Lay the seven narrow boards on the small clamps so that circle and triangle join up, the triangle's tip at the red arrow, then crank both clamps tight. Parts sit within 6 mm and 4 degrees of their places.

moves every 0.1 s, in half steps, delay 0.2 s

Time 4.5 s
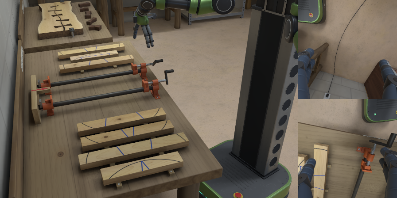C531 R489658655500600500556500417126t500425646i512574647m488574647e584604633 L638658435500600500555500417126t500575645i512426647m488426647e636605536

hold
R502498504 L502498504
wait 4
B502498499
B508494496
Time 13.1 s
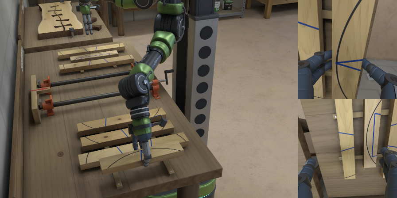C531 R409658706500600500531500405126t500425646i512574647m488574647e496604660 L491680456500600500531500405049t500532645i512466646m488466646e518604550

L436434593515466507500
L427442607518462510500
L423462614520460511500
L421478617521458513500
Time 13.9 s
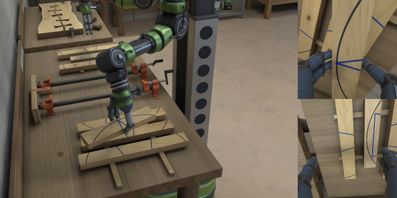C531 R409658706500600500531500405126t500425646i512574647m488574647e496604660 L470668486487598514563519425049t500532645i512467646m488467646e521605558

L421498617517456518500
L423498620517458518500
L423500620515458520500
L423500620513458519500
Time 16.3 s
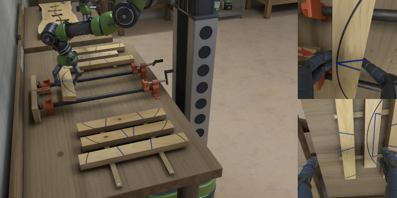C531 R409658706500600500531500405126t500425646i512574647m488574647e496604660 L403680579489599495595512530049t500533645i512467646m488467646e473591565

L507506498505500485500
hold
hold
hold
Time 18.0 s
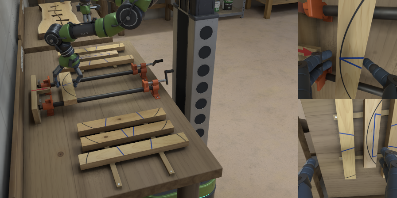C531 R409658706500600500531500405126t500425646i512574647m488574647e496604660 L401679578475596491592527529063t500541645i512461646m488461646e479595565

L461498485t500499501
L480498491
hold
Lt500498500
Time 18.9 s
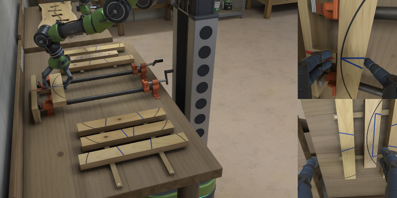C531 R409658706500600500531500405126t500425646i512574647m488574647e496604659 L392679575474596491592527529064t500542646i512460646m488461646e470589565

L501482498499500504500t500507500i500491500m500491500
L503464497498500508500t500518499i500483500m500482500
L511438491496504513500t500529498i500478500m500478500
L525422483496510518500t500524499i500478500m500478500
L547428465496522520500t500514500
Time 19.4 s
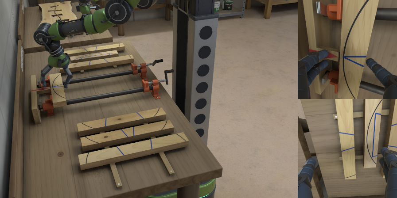C531 R409658706500600500531500405126t500425646i512574647m488574647e496604659 L392675575471595490591530528094t500557646i512446647m488446647e474592564

L566446446496532518500i500492500m500492500
L584470431498540512500t500500501i500497500
L590484424498544508500t500499500m500499500
L591494421499546504500
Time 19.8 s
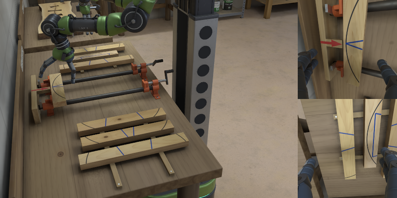C531 R409658706500600500531500405126t500425646i512574647m488574647e496604659 L401665567460592495591540512123t500571646i512431647m488431647e491600561

L591498421499546502500
L591500421500546500500
L591500421500546500500
L593500423498546499500
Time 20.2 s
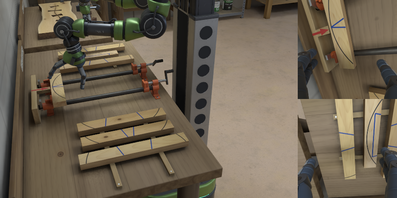C531 R409658706500600500531500405126t500425646i512574647m488574647e496604660 L413665556459591504591541492122t500570645i512431647m488431647e507604558

L593500423498546499500
L591500422498546499500
L591498421499546497500
L591498422497548495500
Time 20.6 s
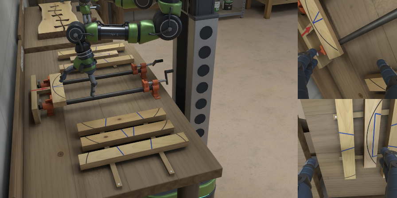C531 R409658706500600500531500405126t500425646i512574647m488574647e496604660 L427665544461591514586541470122t500570645i512431647m488431647e519605557

L591500422494548492500
L588500424492548487500
L588498424487546483500
L588498424483546480500
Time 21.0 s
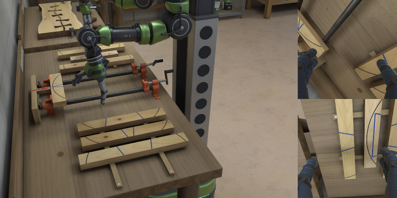C531 R409658706500600500531500405126t500425646i512574647m488574647e495604660 L441665532469593521576538448122t500570645i512431647m488431647e526605560

L588500424479546480500
L588506426479546480500
L590518426477546482500
L590542426477546482500
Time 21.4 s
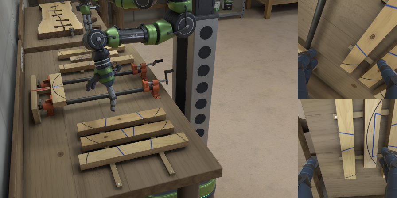C531 R409658706500600500531500405126t500425646i512574647m488574647e495604660 L455665520483597519564525427122t500570645i512431647m488431647e530604562

L590564426476546484500
L586582429475546486500
L581586434477544488500
L565572450480534491500
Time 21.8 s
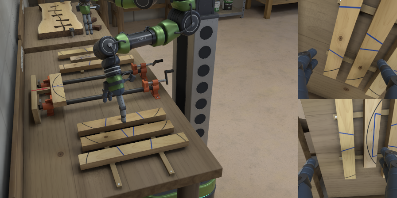C531 R409658706500600500531500405126t500425646i512574647m488574647e495604660 L469673508496599510545510411122t500570645i512431647m488431647e534604566

L545550464485524495500
L527528482
hold
hold
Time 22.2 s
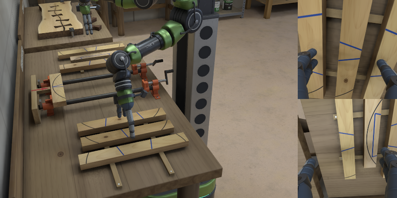C531 R409658706500600500531500405126t500425646i512574647m488574647e495604660 L477683501500600501531501405122t500570645i512431647m488431647e536603570

hold
hold
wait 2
L502508501t500491500i500508500m500508500
L502518501t500488500i500512500m500512500
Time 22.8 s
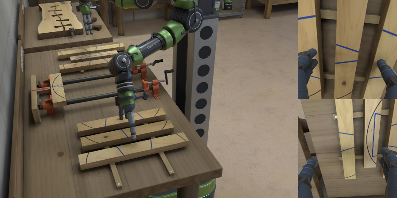C531 R409658706500600500531500405126t500425646i512574647m488574647e495604660 L478683501500600500530500405122t500570645i512431647m488431647e536603570

L502532501499502502500t500488500i500511500m500511500
L502542501t500489500i500511500m500511500
L501542498t500488500i500511500m500511500
L501536498t500488500i500511500m500511500
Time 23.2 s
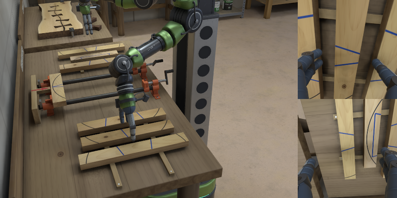C531 R409658706500600500531500405126t500425646i512574647m488574647e495604660 L478687501500600500530500405096t500557646i512443647m488444647e535603570

L500524500t500489500i500511500m500511500
Lt500488500i500511500m500511500
Lt500488500i500511500m500511500
Lt500488500i500512500m500512500
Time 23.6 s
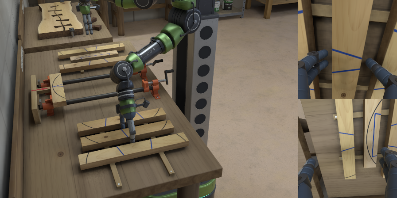C531 R409658706500600500531500405126t500425646i512574647m488574647e495604660 L478692501500600500530500404069t500543646i512457647m488457647e534603568

Lt500498500i500502500m500502500
Lt500490498i500508499m500508499
Lt500481495i500515497m500515497
L503496499t500474492i500520495m500521495
L502478501
L502456501t500475492i500521495m500521495
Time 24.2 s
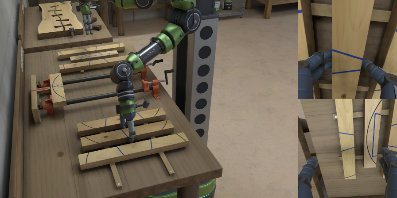C531 R409658706500600500531500405126t500425646i512574647m488574647e495604660 L478692501500600500529500404050t500533645i512466647m488466647e534603568

L502436501
L502428501t500476493
L502444501
hold
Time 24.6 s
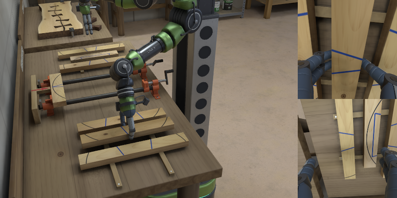C531 R409658706500600500531500405126t500425646i512574647m488574647e495604660 L478686501500600500529500404049t500532645i512466646m488466647e536603570

hold
hold
hold
L496486505500502500500
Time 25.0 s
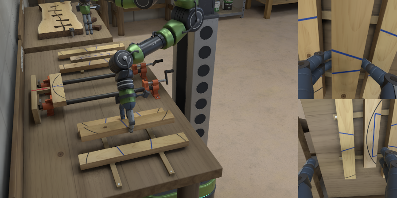C531 R409658706500600500531500405126t500425646i512574647m488574647e495604660 L478681501500600500530500404049t500532645i512466646m488466647e537603571

L489474513500508500500
L474456536500520500500
L456446557500532500500
L439444577500542500500
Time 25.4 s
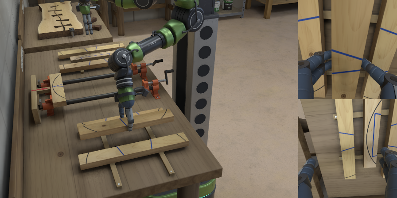C531 R409658706500600500531500405126t500425646i512574647m488574647e495604660 L476678503500600500526500403049t500532645i512466646m488466647e538602571

L431452589500548500500
L426468596501552503500
L426482598501554503500
L424492597502556501500
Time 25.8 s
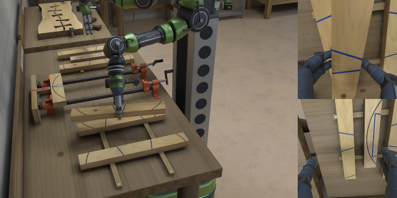C531 R409658706500600500531500405126t500425646i512574647m488574647e495604660 L464671517500600500499500400049t500532645i512466646m488466647e543602568

L424496597502554501500
L421498598502554501500
L423498599502554501500
L423498599501554503500
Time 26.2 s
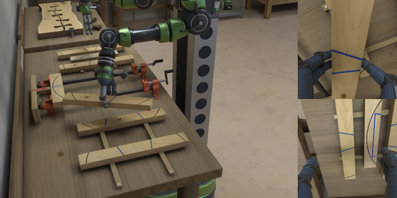C531 R409658706500600500531500405126t500425646i512574647m488574647e495604660 L454670530500600500473500404049t500532645i512466646m488466647e543602561

L423496599501556503500
L423498599501554503500
L424498597502554501500
L424498597502554501500
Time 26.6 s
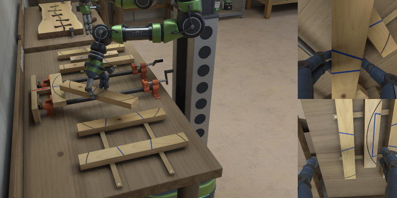C531 R409658706500600500531500405126t500425646i512574647m488574647e495604660 L441670545500600500446500416049t500532645i512466646m488466647e537603557

L424496597502554501500
L422496596502554501500
L424496597502554501500
L424496597502554501500
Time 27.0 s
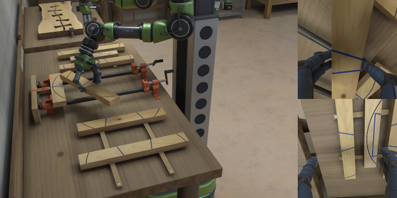C531 R409658706500600500531500405126t500425646i512574647m488574647e495604660 L429671560500600500424500435049t500532645i512466646m488466647e527605557

L426498596501554503500
L434506586501548503500
L445518570501540503500
L464536547502526501500
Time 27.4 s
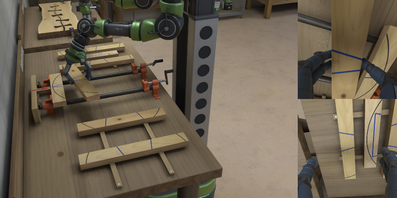C531 R409658706500600500531500405126t500425646i512574647m488574647e496604660 L417671575500600500409500459049t500532645i512466646m488466647e516605559

L481550525
L494552511500506500500
L501546503
L502532501t500477493i500520495m500520495
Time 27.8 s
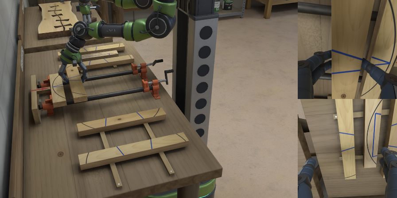C531 R409658706500600500531500405126t500425646i512574647m488574647e496604660 L412678581500600501405500470049t500532645i512466646m488466647e510604561

L503520499
hold
hold
hold
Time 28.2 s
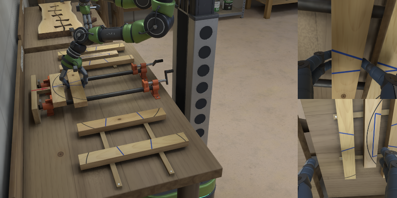C531 R409658706500600500531500405126t500425646i512574647m488574647e496604660 L412682581500600500405500470049t500532645i512466646m488466646e509604562

hold
R506512500t500508500i500492500m500492500 L504498499498500506500t500488497i500510498m500510498
R508530502500502500500t500512500i500488500m500488500 L504494499498500514500t500499500i500500501m500500501
R511560504t500511500i500489500m500489500 L508488502493500527500t500501500i500498500m500498500
R511584504t500510499i500490499m500490499 L509482503490500537500t500502500i500497500m500497500
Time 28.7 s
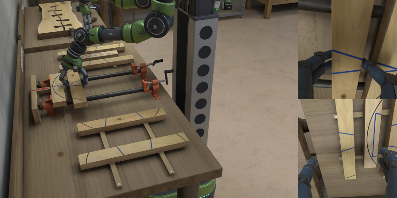C531 R409660706500600500531500405118t500432646i512567647m488567647e496604659 L412682581498600500405498470050t500533645i512466647m488466647e510604562

R509604503t500511500i500489500m500489500 L509482503488500538500t500503500i500496500m500496500
R506612500t500511500i500489500m500489500 L504482501489502534500t500506500i500496500m500496500
R504614499t500512500i500488500m500488500 L492488498492502525500i500497500m500497500
R503610499t500503500i500500499m500500499 L479494493i500499500m500499500
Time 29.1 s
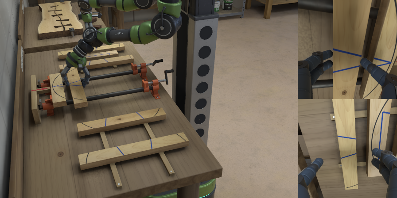C531 R411675707500600500530500405092t500445646i512554647m488554647e495604660 L413680582479598494407479471058t500537645i512461647m488462647e518605559

R503590499t500507500i500495500m500495500 L470498490
R503566499t500503500 L462498488
R503538499t500504500i500495500m500495500 L468498489i500502500
Rt500504500i500496500m500496500 L475498492
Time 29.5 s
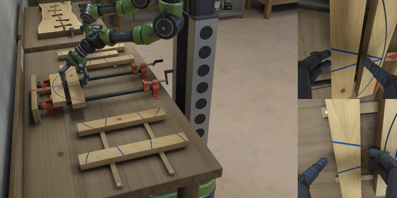C531 R411690707500600500530500405078t500452646i512548647m488548647e491605661 L409679580474596492408472472064t500540645i512459647m488459647e517605560

Rt500515498i500489499m500489499 L487498496m500502500
Rt500504500i500496500m500496500 Li500502500
Rt500498500i500501500m500501500 Li500503500
Lm500502499
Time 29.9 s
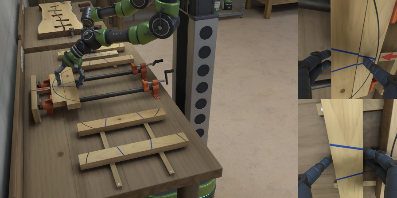C531 R411692707500600500530500405061t500462645i512540646m488540646e491605661 L405679580473596493408472472064t500540645i512460647m488460647e514604561

Ri500503500m500503500
Li500503499m500502499
Lm500502500
hold
Lm500503500
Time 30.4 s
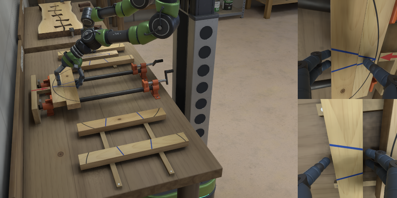C531 R411692707500600500530500405071t500455646i512544646m488544646e491605661 L405679579473596492408472472063t500540645i512460646m488460646e514604561

R501496498
hold
Lm500503500
Li500503500
hold
Li500504500
hold
R502500501t500508500i500491500m500491500
R502500501502502501500t500512500i500488500m500488500
Rt500512500i500488500m500488500
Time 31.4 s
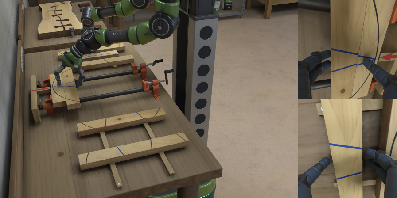C531 R411692707500600500530500405069t500456646i512543646m488543646e491605661 L405679579473596492408472472063t500540645i512460646m488460646e514604561

R503500499t500503500i500497500m500497500 Li500504501
Rt500509498i500493499m500493499 Lm500503501
Rt500518495i500486497m500486497
R502488501t500525492i500482496m500482496 Li500504500
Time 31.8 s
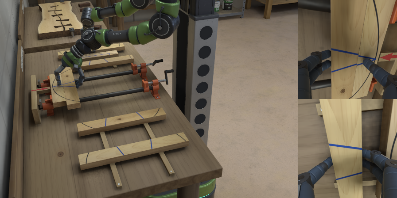C531 R411692707500600500530500404051t500466645i512534646m488534646e491605661 L405679579473596492408472472063t500540645i512460647m488460647e514604561

R502466501t500523493
R502444501t500525492i500479495m500479495
R503430499t500524493 Li500504499m500504499
R503436497
R503454499
